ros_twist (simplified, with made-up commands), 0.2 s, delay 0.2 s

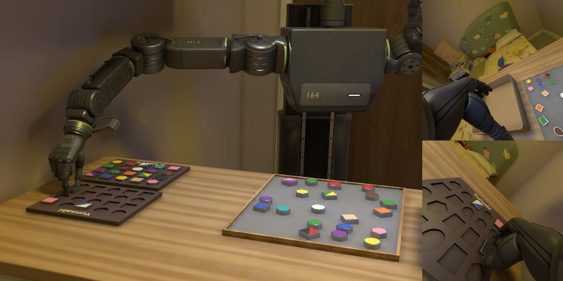R 402 -679 23, 0 0 -100, 92 -38 0, 17, tips 13 19 105, 12 59 105, 6 37 56, -8 35 50, -18 34 45. L 510 55 373, 0 0 -100, -100 0 0, 81, tips 13 10 103, 18 -89 104, 3 -90 105, -11 -90 102, -24 -88 86. Base. Camera 1631 -426 415, -97 5 -23, 5 100 1

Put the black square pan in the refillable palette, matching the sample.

right_twist: {linear: {x: 0.000, y: 0.000, z: 0.000}, angular: {x: 0.00, y: 0.00, z: 0.00}}
right_gripper: {position: 0.026}
right_thumb: {thumb_x: 0.005, thumb_y: -0.006, thumb_z: 0.000}
right_index: {index_x: 0.000, index_y: 0.006, index_z: 0.000}
right_middle: {middle_x: 0.000, middle_y: 0.000, middle_z: 0.000}
right_ring: {ring_x: 0.000, ring_y: 0.000, ring_z: 0.000}
right_little: {little_x: 0.000, little_y: 0.000, little_z: 0.000}
left_twist: {linear: {x: 0.000, y: 0.000, z: 0.000}, angular: {x: 0.00, y: 0.00, z: 0.00}}
left_gripper: {position: 0.081}
left_thumb: {thumb_x: 0.000, thumb_y: 0.000, thumb_z: 0.000}
left_index: {index_x: 0.000, index_y: 0.000, index_z: 0.000}
left_middle: {middle_x: 0.000, middle_y: 0.000, middle_z: 0.000}
left_ring: {ring_x: 0.000, ring_y: 0.000, ring_z: 0.000}
left_little: {little_x: 0.000, little_y: 0.000, little_z: 0.000}
cmd_vel: {linear: {x: 0.000, y: 0.000}, angular: {z: 0.00}}
